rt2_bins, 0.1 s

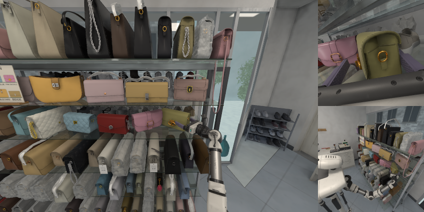R 937 -165 1181, 77 63 7, 63 -78 0, 110. Base. Head 0 17. Camera 263 -1 1496, 96 0 -29, 0 -100 0

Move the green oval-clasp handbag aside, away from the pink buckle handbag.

0 128 138 128 128 128 128 0 128 128 128 128 128
